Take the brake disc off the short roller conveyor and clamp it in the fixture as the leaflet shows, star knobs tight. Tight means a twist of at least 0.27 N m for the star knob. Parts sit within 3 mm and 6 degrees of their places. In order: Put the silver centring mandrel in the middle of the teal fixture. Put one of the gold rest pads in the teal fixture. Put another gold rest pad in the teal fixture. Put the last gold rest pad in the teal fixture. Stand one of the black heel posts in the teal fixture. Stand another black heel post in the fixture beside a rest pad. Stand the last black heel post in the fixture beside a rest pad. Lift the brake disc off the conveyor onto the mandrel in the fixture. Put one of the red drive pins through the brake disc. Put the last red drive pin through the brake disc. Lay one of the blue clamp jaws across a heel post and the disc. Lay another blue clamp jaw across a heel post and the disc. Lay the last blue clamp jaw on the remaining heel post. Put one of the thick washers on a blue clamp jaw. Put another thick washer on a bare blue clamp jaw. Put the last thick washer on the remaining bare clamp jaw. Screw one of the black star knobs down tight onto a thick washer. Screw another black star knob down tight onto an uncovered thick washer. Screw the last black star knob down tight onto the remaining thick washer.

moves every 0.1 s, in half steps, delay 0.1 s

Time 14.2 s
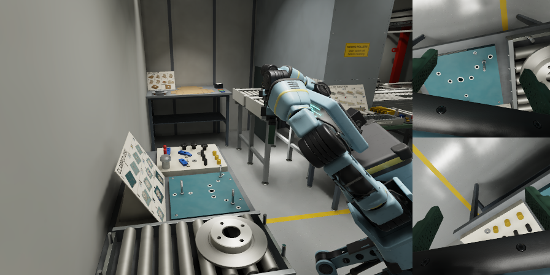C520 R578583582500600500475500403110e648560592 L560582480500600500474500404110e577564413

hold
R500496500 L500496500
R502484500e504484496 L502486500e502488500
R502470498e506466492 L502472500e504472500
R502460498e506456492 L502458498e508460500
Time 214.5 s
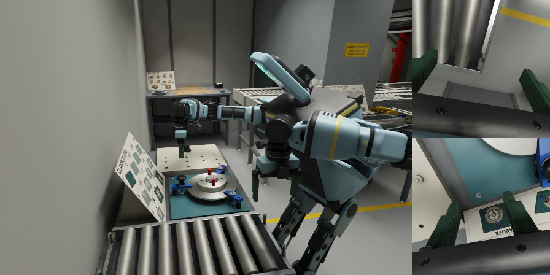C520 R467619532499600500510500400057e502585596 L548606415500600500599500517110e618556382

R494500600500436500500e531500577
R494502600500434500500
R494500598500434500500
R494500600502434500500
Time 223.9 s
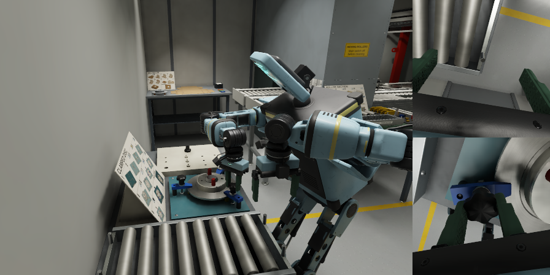C520 R523635477499600500434499575038e502587550 L548606415500600500599500517110e618556382

R500504500500608500500
R500504500500608500500e502500496
R502504498500608500500
R502504498500610500500
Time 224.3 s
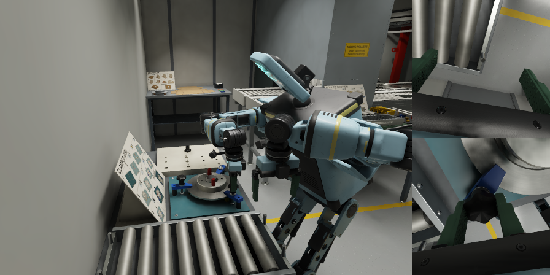C520 R523635477499600500510500599038e502588550 L548606415500600500599500517110e618556382

R500504498500610500500e500502498
R500504498500608500500
R500504498500608500500
R500504498500608500500
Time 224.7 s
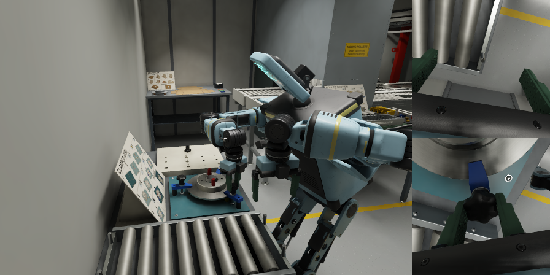C520 R523635477499600500586501551038e502589550 L548606415500600500599500517110e618556382

R500504498500608500500e502500498
R500504498500608500500
R500504498500610500500
R500504498500610500500e500502498
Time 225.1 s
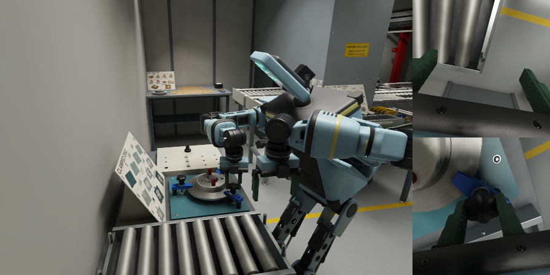C520 R523635477499600500598501482038e502589550 L548606415500600500599500517110e618555382

R500504498500608500500
R500504498500610500500
R500504498500608500500
R500504498500608500500e500500498
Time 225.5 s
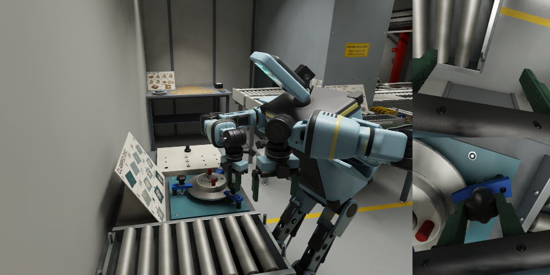C520 R523635477499600500544500410038e502590550 L548606415500600500599500517110e618556382

R498504498500608500500
R498504498500608500500
R498504498500608500500
R500504498500608500500
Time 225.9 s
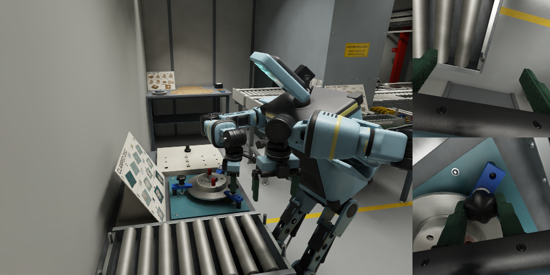C520 R523635477499600500474500403038e502590550 L548606415500600500599500517110e618556382

R500504498500600500500e502500498
R500504500500564500500
R500504500500524500500
hold
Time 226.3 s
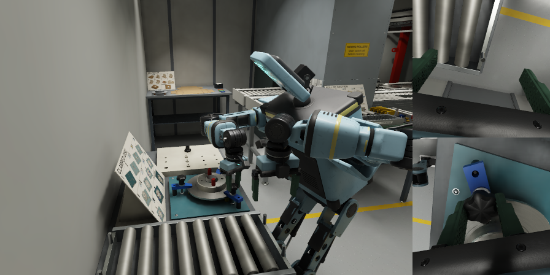C520 R523635477499600500419499441038e503590550 L548606415500600500599500517110e618555382

hold
R500504500500500500514
hold
hold
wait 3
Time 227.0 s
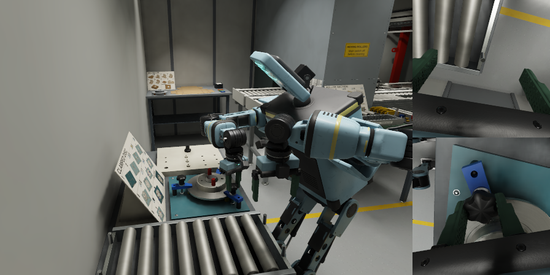C520 R523635477499600500418499443038e503590550 L548606415500600500599500517110e618555382

hold
hold
R500498500500492500500
R500498500500456500500
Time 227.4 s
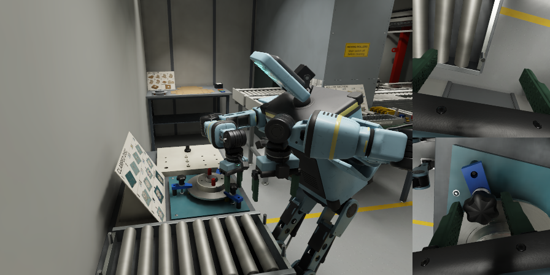C520 R523635477499600500418499443052e503591550 L548606415500600500599500517110e618555382

R500500498500416500500
R500500500500398500500
R500500500502396500500e498492502
R500500500502396500500
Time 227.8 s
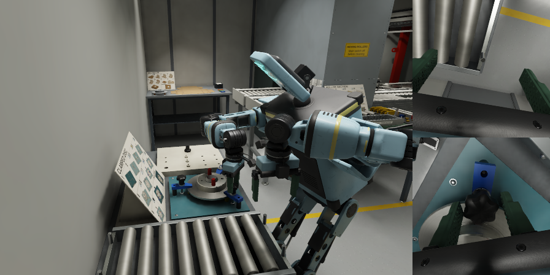C520 R523635477499600500459500409052e503591550 L548606415500600500599500517110e618555382

R500500500500396500500
R500500500500394500500
R498502500500394500500e500494500
R500500500500396500500
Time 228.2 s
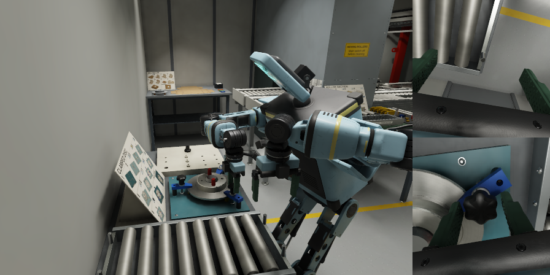C520 R523635477499600500537501407052e502590550 L548606415500600500599500517110e618556382

R500500500500396500500
R500500500502396498500
R500500500502396500500e500494500
R500500500500394500500
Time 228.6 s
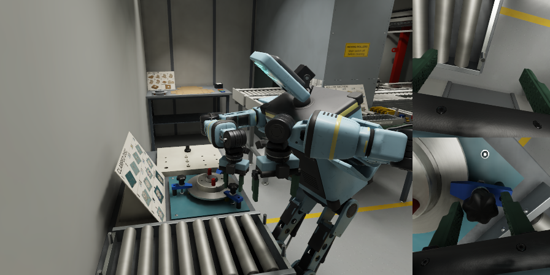C520 R523635477499600501593501462052e502589550 L548606415500600500599500517110e618556382

R500500500500396500500
R500500500500396500500
R500500500500394500500e500494498
R500500500500394500500
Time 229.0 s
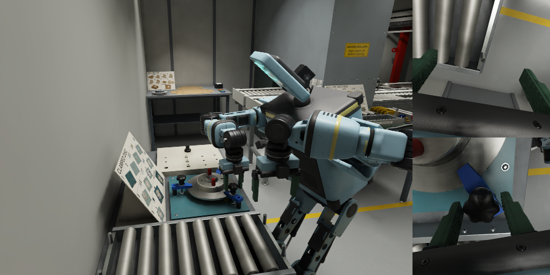C520 R523635477499600500591501541052e502589550 L548606415500600500599500517110e618555382

R500500500500396498500
R500500500500396498500
R500500500500396500500e500494500
R500500500500394500500
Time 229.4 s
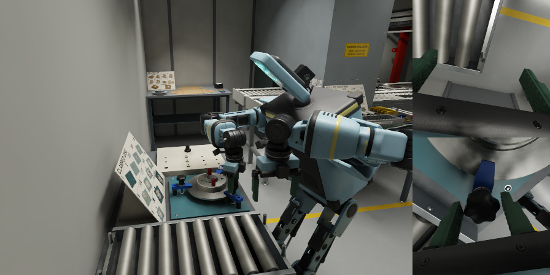C520 R523635477500600500534500594052e502589550 L548606415500600500599500517110e618556382

R500500500500396500500
R500502500500396500500
R500500500500396500500e500494500
R500500500500394500500
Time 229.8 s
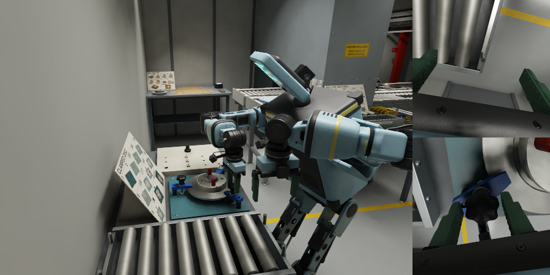C520 R523635477499600501456499590052e502588550 L548606415500600500599500517110e618555382

R500500500500402500500
R500500500500440500500
R500500500
hold
